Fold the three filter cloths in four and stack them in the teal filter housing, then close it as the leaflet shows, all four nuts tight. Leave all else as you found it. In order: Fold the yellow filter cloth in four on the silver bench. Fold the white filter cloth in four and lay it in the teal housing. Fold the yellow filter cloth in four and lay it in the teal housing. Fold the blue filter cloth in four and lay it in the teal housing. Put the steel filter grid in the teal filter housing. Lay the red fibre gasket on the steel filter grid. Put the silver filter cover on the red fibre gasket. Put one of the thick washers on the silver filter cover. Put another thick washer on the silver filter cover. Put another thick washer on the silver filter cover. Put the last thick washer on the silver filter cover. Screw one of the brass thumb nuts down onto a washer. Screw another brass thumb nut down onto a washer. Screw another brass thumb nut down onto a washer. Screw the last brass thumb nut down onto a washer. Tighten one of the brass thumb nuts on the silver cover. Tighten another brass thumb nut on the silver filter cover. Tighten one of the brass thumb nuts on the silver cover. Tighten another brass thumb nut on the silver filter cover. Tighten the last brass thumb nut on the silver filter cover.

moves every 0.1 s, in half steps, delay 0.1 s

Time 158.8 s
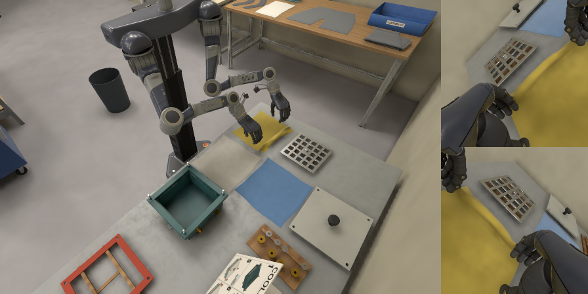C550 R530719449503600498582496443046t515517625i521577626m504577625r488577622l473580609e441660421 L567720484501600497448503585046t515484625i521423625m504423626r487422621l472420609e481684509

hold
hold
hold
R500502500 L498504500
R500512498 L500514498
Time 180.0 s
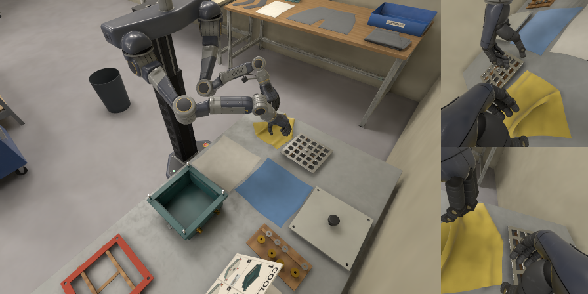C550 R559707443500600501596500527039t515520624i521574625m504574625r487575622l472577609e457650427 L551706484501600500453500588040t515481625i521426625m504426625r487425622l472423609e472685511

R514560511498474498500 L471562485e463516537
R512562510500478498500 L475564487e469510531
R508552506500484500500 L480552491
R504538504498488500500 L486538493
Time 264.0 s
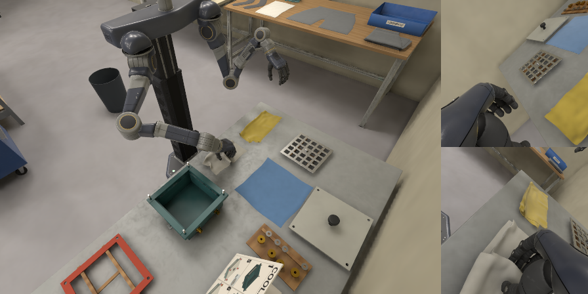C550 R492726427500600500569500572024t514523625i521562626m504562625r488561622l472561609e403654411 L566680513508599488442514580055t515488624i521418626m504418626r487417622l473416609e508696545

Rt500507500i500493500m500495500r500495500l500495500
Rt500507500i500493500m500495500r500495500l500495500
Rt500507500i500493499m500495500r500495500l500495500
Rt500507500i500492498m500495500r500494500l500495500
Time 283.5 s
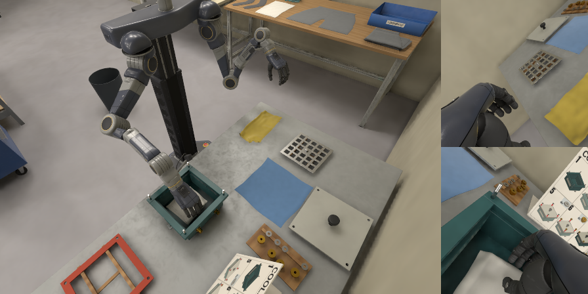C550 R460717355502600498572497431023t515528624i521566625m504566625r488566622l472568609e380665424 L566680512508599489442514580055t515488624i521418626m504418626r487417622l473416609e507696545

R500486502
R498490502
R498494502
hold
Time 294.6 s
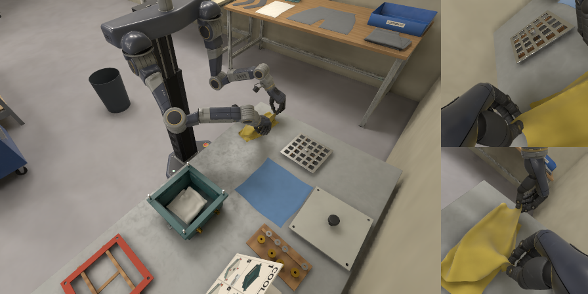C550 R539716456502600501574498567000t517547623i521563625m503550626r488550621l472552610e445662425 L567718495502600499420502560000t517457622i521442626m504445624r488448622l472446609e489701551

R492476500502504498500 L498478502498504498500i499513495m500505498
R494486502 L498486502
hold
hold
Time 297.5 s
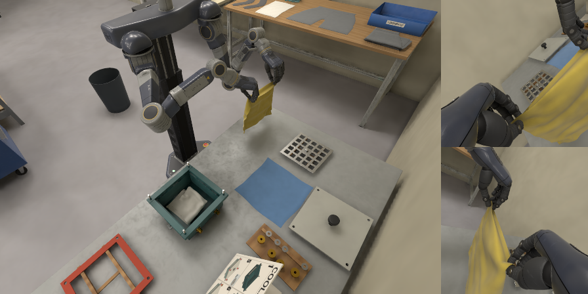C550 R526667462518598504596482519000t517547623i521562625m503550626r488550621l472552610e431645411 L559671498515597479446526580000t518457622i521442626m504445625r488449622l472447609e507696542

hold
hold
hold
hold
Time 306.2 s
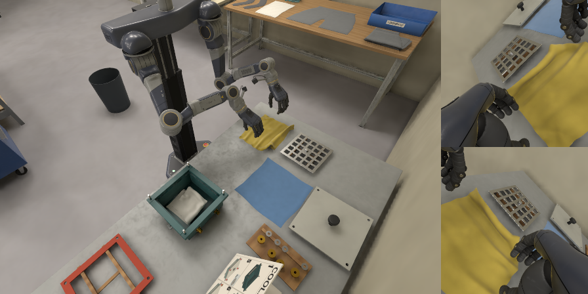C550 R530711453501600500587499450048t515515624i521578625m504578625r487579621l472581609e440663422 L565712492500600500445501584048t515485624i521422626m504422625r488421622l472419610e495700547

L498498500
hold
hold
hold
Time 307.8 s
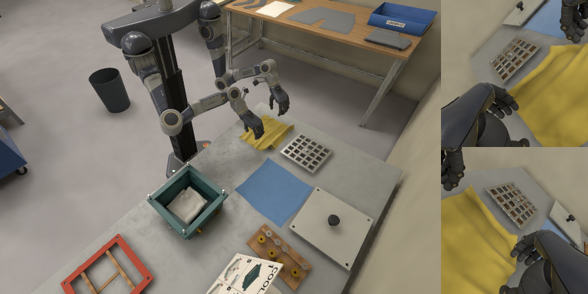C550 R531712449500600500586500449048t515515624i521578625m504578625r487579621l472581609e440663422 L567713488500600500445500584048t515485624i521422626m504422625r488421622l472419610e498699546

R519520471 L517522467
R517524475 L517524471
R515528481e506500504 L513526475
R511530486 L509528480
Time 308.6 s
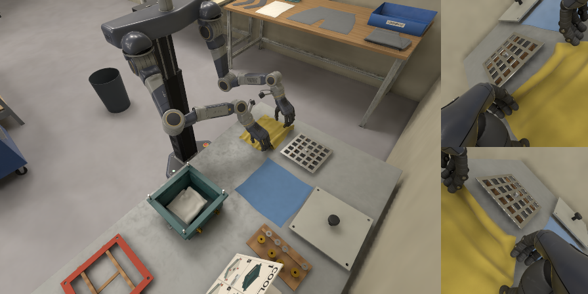C550 R538723440500600500586500449048t515515624i521578625m504578625r487579621l472581609e442664424 L573723477500600500445500584048t515485624i521422626m504422625r488421622l472419610e501698542

hold
hold
R498504502 L498504500
R498510502 L498510500
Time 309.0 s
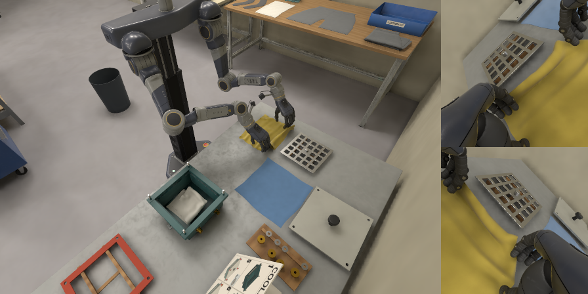C550 R538724440500600500586500449048t515515624i521578625m504578625r487579621l472581609e442664424 L573724477500600500445500584048t515485624i521422626m504422625r488421622l472419610e501698542

R498512500 L498516502
R498510500 L498516502
L498514502
R498502500 Lm500499500
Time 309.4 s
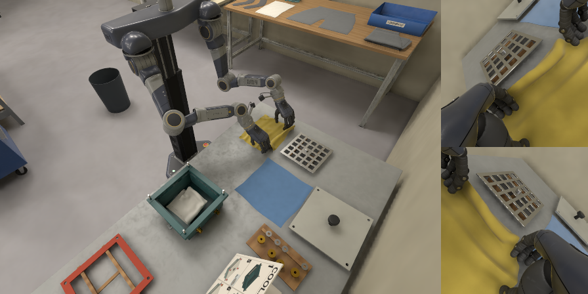C550 R538726440500600500586500449048t515515624i521578625m504578625r487579621l472581609e442666425 L573727476500600499445501584048t515485624i521422626m504423625r488421622l472419610e501698543

R500504500 L498510502
hold
R500506500 L498508502t500499501
hold
L498506502i500499500
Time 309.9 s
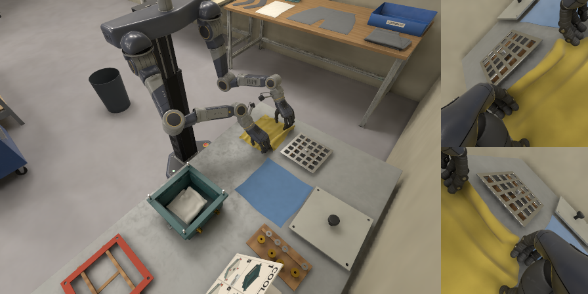C550 R539726440501600500586499449048t515515624i521578625m504578625r487579621l472581609e442666425 L573727476500600500445501584048t515485624i521422626m504422625r488421622l472419610e501698542

hold
hold
Rt500505500i500496500m500495500r500495500l500495500 L498508502t500495500i500505500m500505500r500505500l500504500
hold
R498504500t500505500i500495500r500495500l500495500 Lt500495500i500505500m500505500r500505500
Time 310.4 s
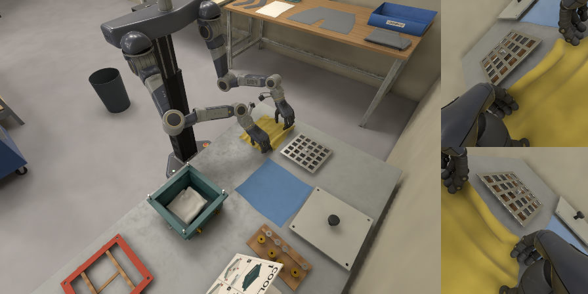C550 R539726440501600500586499449047t515515624i521577625m504577625r487578621l472579609e442666425 L573727477500600500445500584047t515484625i521422626m504423625r488423622l472420610e501698542

Rt500504500i500496500m500495500r500495500l500495500 Lt500495500i500506500m500505500r500505500l501504500
Rt500504500i500496500r500495500l500495500 Lt500495500i500506500r500505500
R498506502t500504500i500496500m500496500r500495500l500495500 L498506502t500494500i500506500m500505501r500505500l500504500
Rt500504500i500496500m500496500r500495500l500495500 Lt501494500i500506500m500505501r500505500l500504500
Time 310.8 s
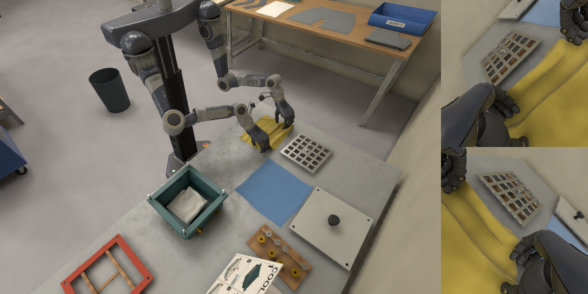C550 R539726439500600500586499449036t515520624i521572625m504570625r487571622l472572609e442666425 L573727477500600500445500584036t514481625i521430626m504430625r488430622l473425610e501698542

R498504502t500504500i500496500m500496500r500495500l500495500 Lt501494500i500506500m500505500r500505500
Rt500504500i500496500m500496500r500495500l500495500 Lt501493500i500506500m500506500r500505500l500504500
Rt500505500i500496500m500496500r500495500l500495500 L498508502t500493500i500506500m500506500r500505500l500505500
Rt500505500i500496500m500496500r500495500l500495500 Lt500493500i500506500m500506500r500505500l500505500
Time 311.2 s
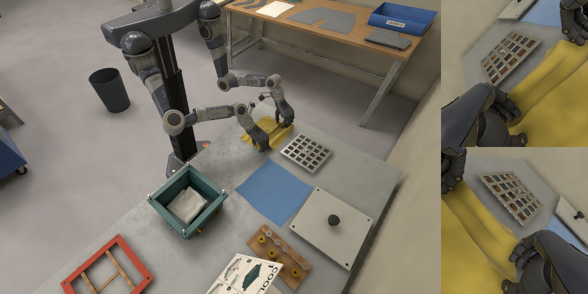C550 R539726440500600500586500449027t515524624i521567625m504566625r487564622l472566609e442666425 L573727477500600500445500584024t515475625i521437626m504436626r488436622l472430610e501698542

Rt500505500i500496500m500496500r500495500l500495500 Lt500493500i500506500m500506500r500505500l500506500
R498506500t500505500i500496500m500496500r500495500l500495500 Lt500493500i500507500m500506500r500505500l500506500
Rt500505500i500496500m500496500r500495500l501495500 Lt501493500i500507500m500506500r500505500l500506500
Rt500505500i500496500m500496500r500495500l501495500 Lt501493500i500507499m500506500r500505500l500506500
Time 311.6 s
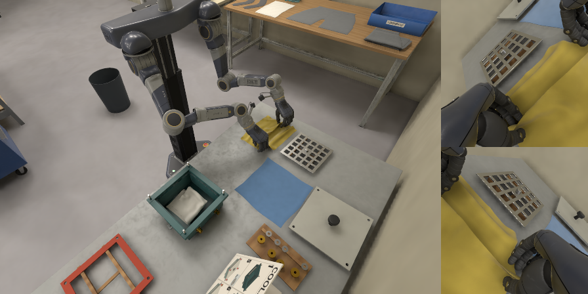C550 R539726440500600500586500449017t515530624i521562625m504561625r487558622l472560609e442666425 L573727477500600500445500584009t514468625i521444626m504444626r488442622l472437610e501698542

Rt500505500i500496500m500496500r500495500l500495500 Lt500493499i500507498m500506499r500505500l500506500
Rt500505500i500496500m500496500r500495500l500495500 L498508502t500493499m500506499r500505500l500506499
Rt500505500i500496500m500496500r500495500l500495500 Lt501491497i499505498m500503498r500506500l501509499
Rt500505500i500496500m500496500r500495500l500496500 Lt502483494i498509496m501505497
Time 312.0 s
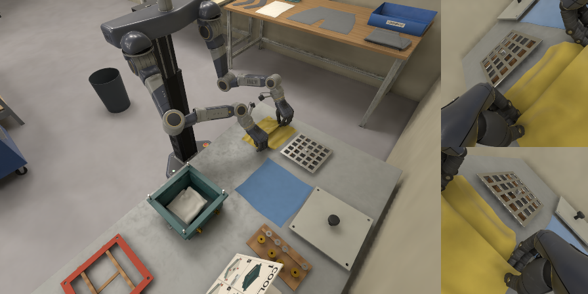C550 R539726440500600500586500449007t515535624i521558625m504556625r487553622l472554609e442666425 L573726477500600500445500584000t515464625i522449626m504448626r488448622l472444610e501698542

Rt500506500i500496500m500495500 Lt503476490i498514494m501507496
R496504500t500507500i500495500m500495500 L500506502t503475490i498515494l500501500
Rt500504500i500495500m500494500
R498506500t500502499i500494499m500498499 L498508502
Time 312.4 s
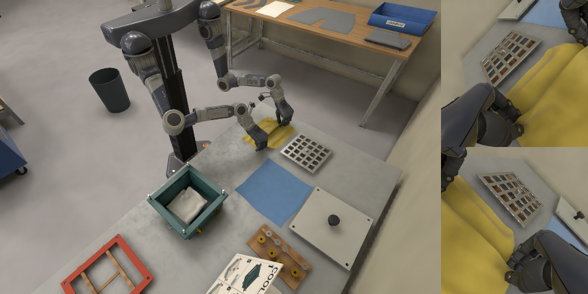C550 R539726440500600500586500449000t515538626i521555626m504553626r487547622l472549609e442666425 L573727476500600500445500584000t514462625i521449626m504449625r488453622l473451609e501698542

Ri500493498
Rt501514496i499494498m500495498
Rt501522492i499491496m500493497
Rt502528489i498488495m501491496
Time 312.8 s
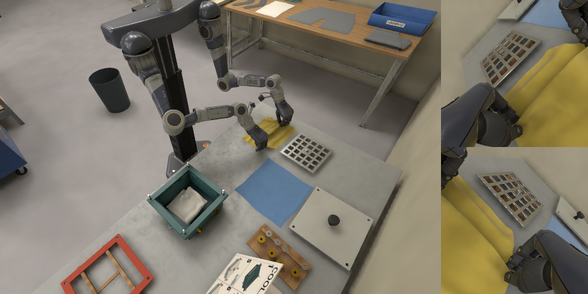C550 R539726440500600500586500449000t515538626i521552626m504551626r487547622l472549609e442666425 L573727476500600500445501584000t512462625i517449626m504449625r488453622l472451609e501698542

Rm501492496
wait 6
R498500500 L500504504
R498494500 L500498504
R498486500 L500488504
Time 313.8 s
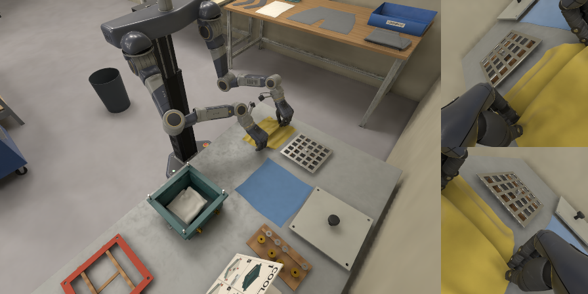C550 R539726440500600500586500449000t515540625i520553626m504550626r487547622l472549609e442666425 L573727476500600500445500584000t512462625i517449626m504449625r488453622l472451609e501698542

R498476500500500498500 L500476502
R498472502 L498470502498500498500
R498472502498500498500 L496470502
R498472502 L498472502
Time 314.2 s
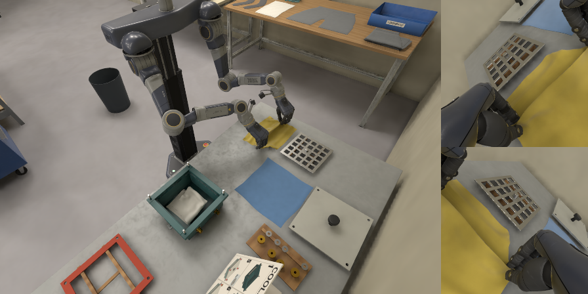C550 R539721440501600500586499449000t515540625i520553626m504550626r487547622l472549609e442665424 L573722477501600499445501584000t512462625i517449626m504450625r488453622l472451609e502698542

R500474502 L500474500
R500480500 L500478500
R498486502 L498484500498500500500
hold
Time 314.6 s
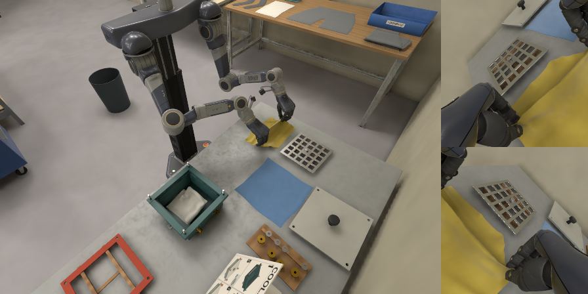C550 R539717440501600499586499449000t515540625i520553626m504550626r487547622l472549609e442663423 L573717477501600499445501584000t512462625i517449626m504450625r488453622l472451609e503697541

hold
hold
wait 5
R500492500500500498500 L498490500
R500484500e504486494 L500482500500500498500
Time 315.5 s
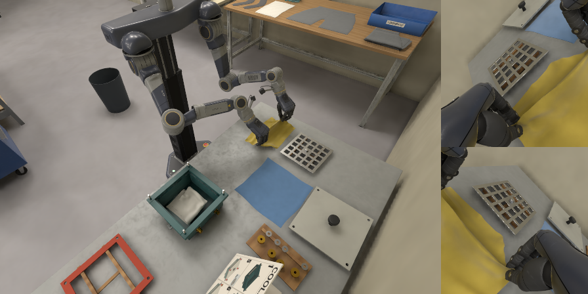C550 R539716440501600499586499449000t515540625i520553626m504550626r487547622l472549609e442663423 L573717476500600498445502584000t512462625i517449626m504450625r488453622l472451609e503697541

R500474500498500498500e504484492 L500474500498500498500
R500466500498500498500e504486494 L500468500498500498500
R500462500498500498500 L502462498498500498500
R502460498498500496500 L502458496496500498500
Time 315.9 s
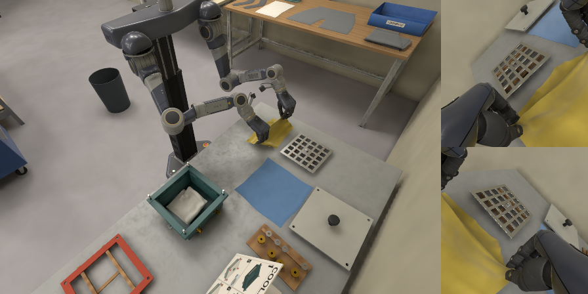C550 R539711440503600498586497449000t515540625i520553626m504550626r487547622l472549609e442660422 L573712476502600498445503584000t512462625i517449626m504450625r488453622l472451609e504697540

R502462496498500496500 L502460496496500498500
R504462496498500496500 L506462496496500498500
R506464494498500496500 L508464494496500496500
R508466492498500496500 L508466492496500496500
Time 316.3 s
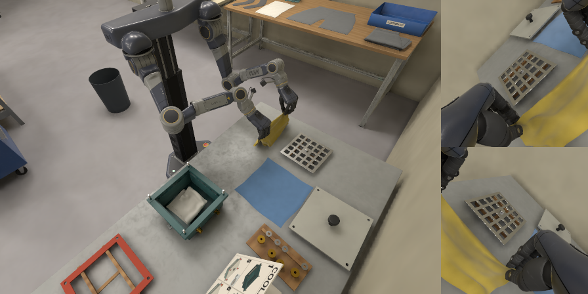C550 R540703439505600497586494449000t515540625i520553626m504550626r487547622l472549609e443657421 L575703475503600495445506583000t512462625i517449626m504450625r488453622l472451609e508695538

R512468490498500494500e506482494 L512468488496500496500
R515468485498500494500 L515468485496500496500
R515472481496500494500 L515472483496500496500
R515476483 L515476483494500498500
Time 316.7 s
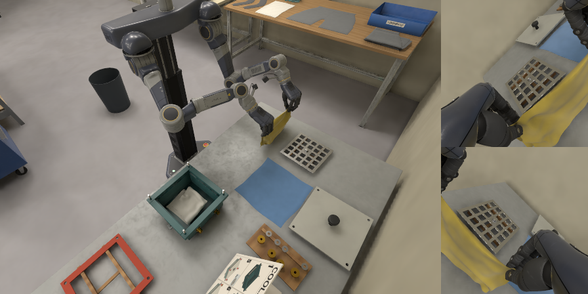C550 R543696436509599495585490449000t515540625i520553626m504550626r487547622l472549609e444654419 L578696472506599492445510583000t512462625i517449626m504450625r488453622l472451609e511693535

R514482487498500496500 L512482488496500498500
R510488492498500496500 L510486492496500498500
R504492496 L504494496498500498500
hold
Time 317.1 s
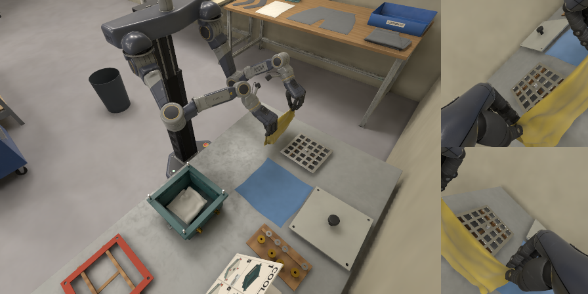C550 R547692433511599493585487449000t515540625i520553626m504550626r487547622l472549609e445652419 L581693469507599489446513583000t512462625i517449626m504450625r488453622l472451609e514691533

hold
hold
L498498500
hold
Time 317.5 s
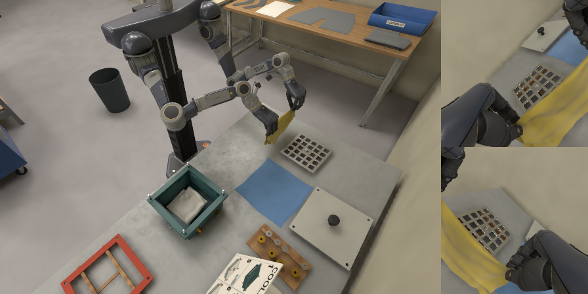C550 R547692433512599493585486449000t515540625i520553626m504550626r487547622l472549609e445652419 L581692469508599488446514583000t512462625i517449626m504450625r488453622l472451609e514691533

hold
hold
hold
hold
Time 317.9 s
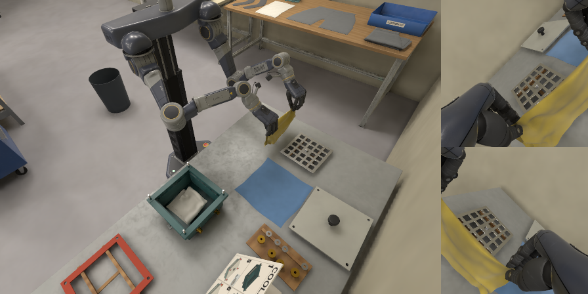C550 R547692433512599493585486449000t515540625i520553626m504550626r487547622l472549609e445652419 L581692469508599488446514583000t512462625i517449626m504450625r488453622l472451609e514691532

hold
hold
hold
hold
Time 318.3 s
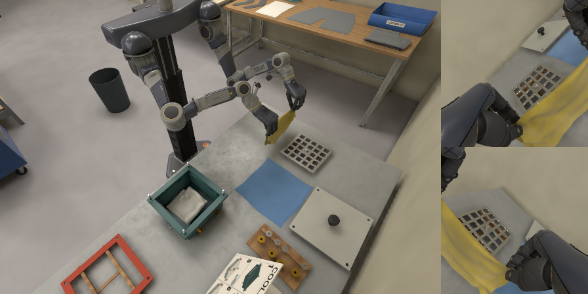C550 R547692433512599493585486449000t515540625i520553626m504550626r487547622l472549609e445652419 L581692469508599488446514583000t512462625i517449626m504450625r488453622l472451609e514691532

R494506502 L494506504
R492514504 L492514506
R488522510500500498500 L488520510
R483526515498500496500 L487524515498500498500
R479526519498500496500e484516501 L481526521496500496500
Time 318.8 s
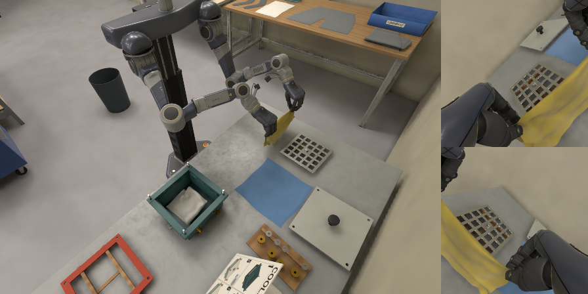C550 R546695434512599493585486449000t515540625i520553626m504550626r487547622l472549609e444654420 L580695470508599488446514583000t512462625i517449626m504450625r488453622l472451609e512692534

R475524521498500496500 L475526525496500496500
R471522525496500494500 L471522527494500496500
R469522529496500494500 L469520527494500496500
R467520527496500494500 L471520529494500496500
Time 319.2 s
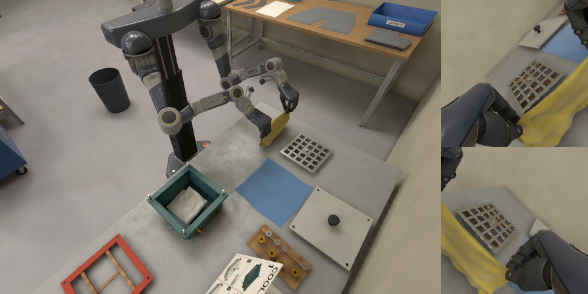C550 R541700438516598490584481450000t515540625i520553626m504550626r487547622l472549609e440659420 L575701475510598485446518582000t512462625i517449626m504450625r488453622l472451609e504697540

R469520527496500494500 L471520529494500496500
R471522527498500494500e480522505 L471522527494500496500
R473526525498500494500e482520505 L473526527494500496500
R473528525496500494500e480524507 L473528525494500496500
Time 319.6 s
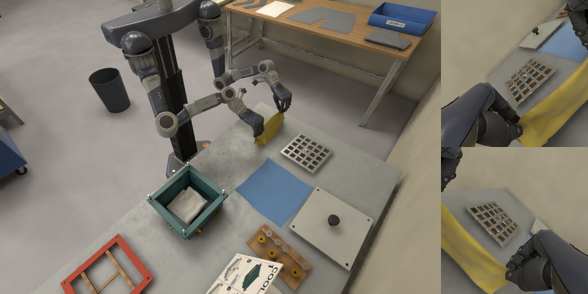C550 R535705444521597488583476450000t515540625i520553626m504550626r487547622l472549609e435665421 L569705480513597480447524581000t512462625i517449626m504450625r488453622l472451609e494700548

R473528523496500494500i500486494e480526511 L473528525494500496500
R473528525496500494500e480524511 L475528525494500496500
R473528525496500494500 L475528525494500496500
R473528525498500494500 L473526525494500496500
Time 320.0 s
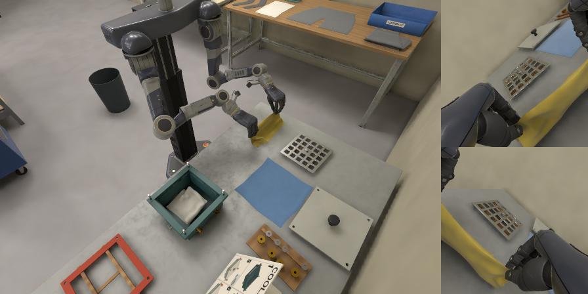C550 R529711449525596485582471451000t515540625i521553626m504550626r487547622l472549609e430670423 L564712486516596476447529580000t512462625i517449626m504450625r488453622l472451609e483701555

R473526523498500494500 L473526525494500496500
R473524525496500494500 L473526525494500496500
R471524527496500494500 L471524527494500496500
R471524527496500494500e482518511 L471522527494500496500
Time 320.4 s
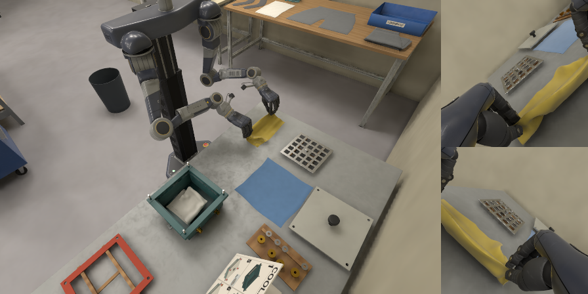C550 R524717454529594482581466452000t515541625i521553626m504550626r487547622l472549609e425676426 L559718491519594471448534578000t512462625i517449626m504450625r488453622l472451609e473700562

R471522527496500494500e484514509 L471522527494500496500
R473518525496500494500e484514511 L473522525494500496500
R475516523498500494500e486512511 L477518523496500496500
R481514519498500494500 L481514519496500496500
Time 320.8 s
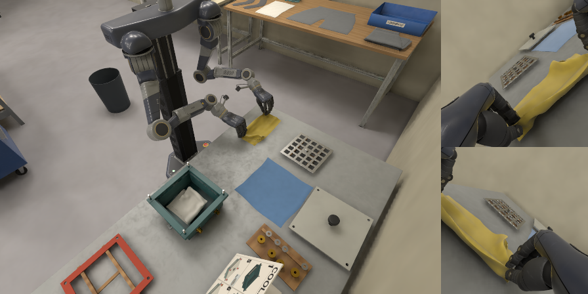C550 R518722460534592480579461453000t515541625i521553626m504551626r487547622l472549609e422680429 L553722496522592467449540577000t512462625i517449626m504450625r488453622l472451609e463697568

R486510513 L486508513
R492506506 L492506506
hold
hold
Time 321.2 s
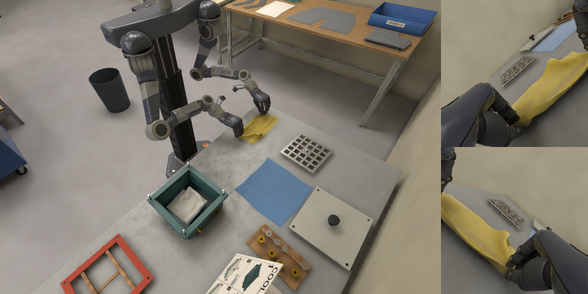C550 R515724463536591479578458454000t515541625i521553626m504551626r487547622l472549609e420681430 L550725499523591465450542576000t512462625i517449626m504450625r488453622l472451609e458696571

hold
L498498502
R498496502t502522491i499489495m501495496r500502500l500501500 L498496502t505478492i503513495m500504498r500498500l499498501
R498494502t501505497i499502499m500507499r499512501l498509501 L498494502t504494497i503501499m500492500r499488501l497491502
R498490502t500484500i499518500m500523501r499521501l498521501 L498490502t502513499i502481501m500483500r499477501l499475501
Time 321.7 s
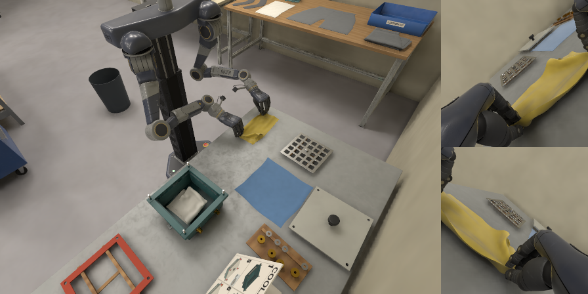C550 R515724463536591479578458453000t516541625i522553626m504551626r487548622l472550609e420681430 L550724499523591465450542576000t514463625i520449626m504450625r488452622l472450610e458696571

R496484502t499474500i499522500m500525500r499527500l500527500 L496484502t501521500i500475501m500479501r499475501l501473500
R494480504t500474500i500521499r501519499l502520499 L494480504t501522500i501476499m500485500r501485499
R494480504t500486499i500510499 L494480504t500512500m500488500r501490499l502491499
R496478502500500502500t500496500r501504499l501504499 L498478504l501496499
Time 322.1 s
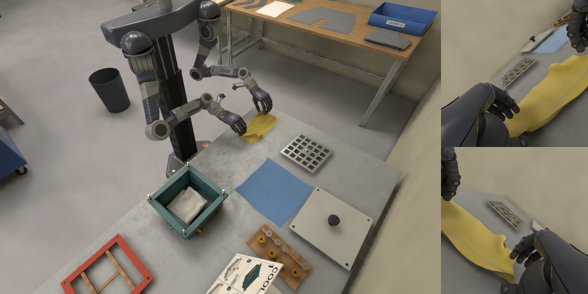C550 R515721463536591479578458454040t515520625i521574626m504575626r486574622l471576610e420681430 L550722499523591465450542576037t515480625i521427626m504429626r487427623l472423610e458695571

R498476502502500504500 L498478502502500502500
R498478500502500504500r500501500 L498476502506502504500
R496478500502500506500 L500476502506502504500
R498476498504500508500e512490492 L500476502508500506500
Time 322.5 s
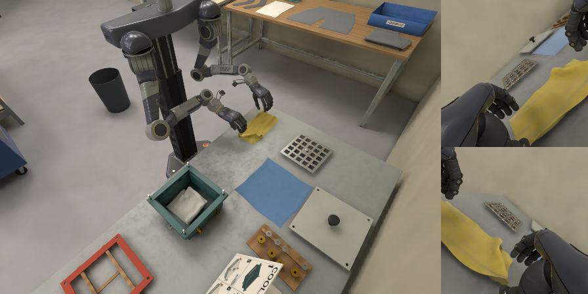C550 R514716463534592480579461453047t515516625i521578625m504578626r487578621l472580609e420680430 L549716500521592468450539577047t515484624i521423626m504423626r487422622l473419609e459696570

R498476500506500510500 L500476502508500506500
R498476498506500510500 L502476502508500506500
R498478498506500510500 L502478502510500508500
R498482500504500508500 L500482502510500506500
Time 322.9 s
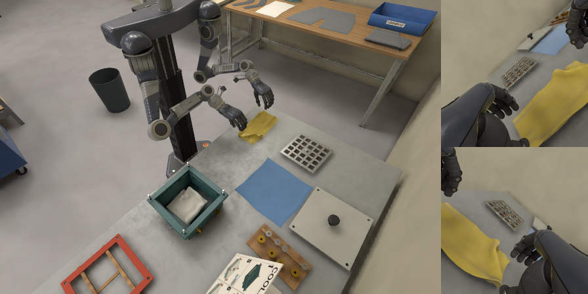C550 R514711463527595484582469451047t515516625i521578625m504578626r487578621l472580609e422678428 L550712501517595474448531580047t515484624i521423626m504423626r487422622l473419609e464698567

R498486500502500506500 L500486502508500504500
R498490500502500504500 L500490502504500504500
hold
hold
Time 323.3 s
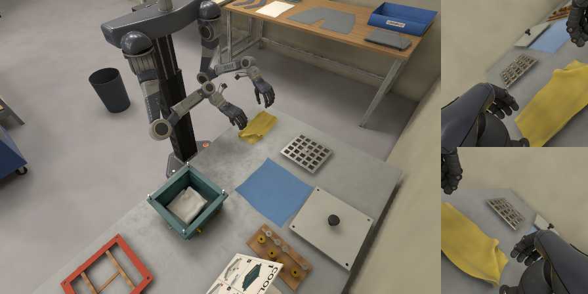C550 R514709463523596486583474451047t515516625i521578625m504578626r487578621l472580609e424678428 L550709501514597478447526581047t515484624i521422626m504423626r487422622l473419609e469700564

R498498500
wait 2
R502496502500494502500t500497500i500503501m500503500r500503500l500503500 L500494504t500503500i500497500m500497500r500497500l500497500
R504494502502488504500t500496500i500504501m500504500r500504500l500504500 L504486506t500504500i500496500m500496500r500496500l500496500
R508492502502482506500i500503500l500504500 L508480510502500500500
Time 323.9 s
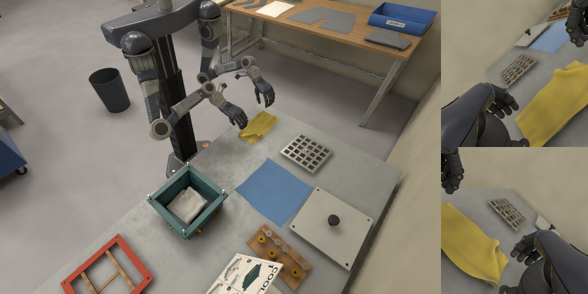C550 R514709463522597487584474452048t515515625i521578625m504578626r487579621l472581609e424677427 L550709501514597478447526581048t515485624i521422626m504422626r487421622l472419609e469700564

R514490501502476506500 L510476512
R518490503502472508500 L513470514502498502500
R518490505502470508500e509460472 L515468515502498502500
R520490507502468508500 L515468515
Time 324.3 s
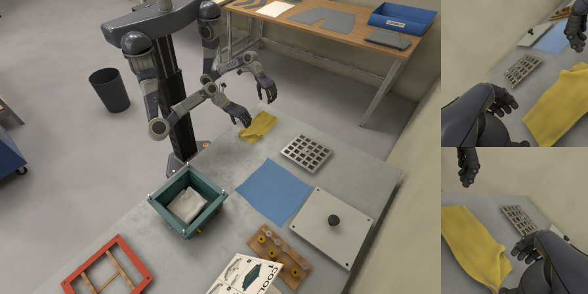C550 R517707463518598493593480469054t515512625i521581625m504581626r487582621l472584609e425672423 L553703504513597480446524581055t515488624i521419626m504419626r487418622l472415609e474701561

R520492505502468508500 L515468515502500502500
R520494507502468508500 L515470517504498502500
R522494507502468508500 L517472515
R522496509502468506500 L517472513502500502500
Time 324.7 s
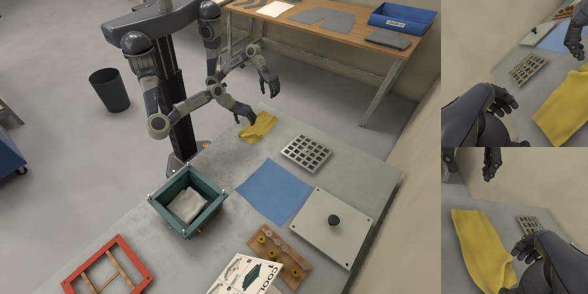C550 R522705465513599498599487493054t515512625i521581625m504581626r487582621l472584609e428663418 L557696507513598482445522581055t515488624i521419626m504419626r487418622l472415609e481701556

R522498511502466504500e524456487 L515472515502500502500
R524500511500466506500 L517472515504498502500
R527500513498466506500 L517472515504498502500
R529502515498464504500 L519472515504498504500
